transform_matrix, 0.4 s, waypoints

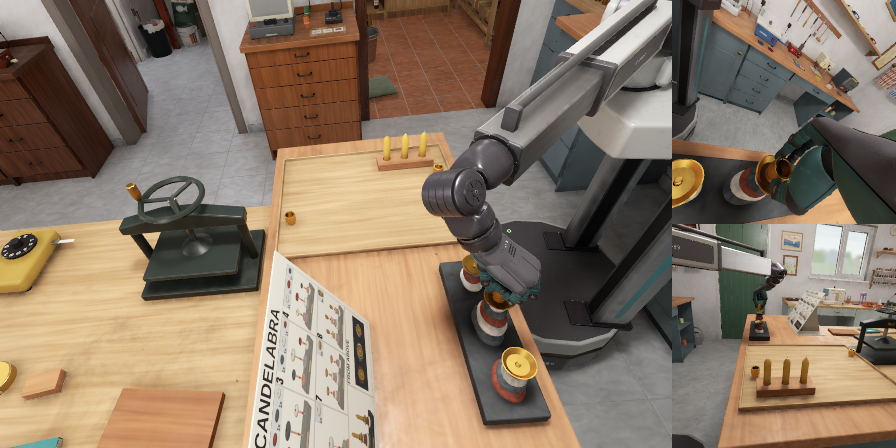R 397 588 966, 1 0 -100, -95 33 -1, 21, tips 13 29 121, 24 65 123, 6 65 122, -9 31 77, -18 32 68. Base. Camera 580 977 1532, 17 -67 -72, -98 -15 -9
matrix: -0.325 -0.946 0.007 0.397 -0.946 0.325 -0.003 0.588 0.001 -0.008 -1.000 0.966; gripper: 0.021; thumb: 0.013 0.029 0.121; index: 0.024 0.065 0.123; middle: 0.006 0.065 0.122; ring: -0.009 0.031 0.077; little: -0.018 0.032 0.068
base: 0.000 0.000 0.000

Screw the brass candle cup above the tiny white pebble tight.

matrix: -0.914 -0.405 0.001 0.397 -0.405 0.914 0.001 0.587 -0.001 0.001 -1.000 0.968; gripper: 0.004; thumb: 0.020 0.066 0.103; index: 0.021 0.045 0.117; middle: 0.005 0.046 0.114; ring: -0.009 0.029 0.072; little: -0.016 0.030 0.062
